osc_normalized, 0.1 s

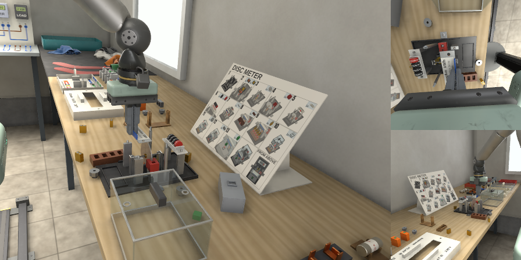R 436 -200 133, 1 1 -100, -100 -2 -1, 2. Base. Camera 229 -834 414, 49 79 -38, 87 -49 10

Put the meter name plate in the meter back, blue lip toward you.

[-0.011, -0.004, -0.047, 0.000, 0.000, 0.000, 0.99, 0.000, 0.000, 0.000]
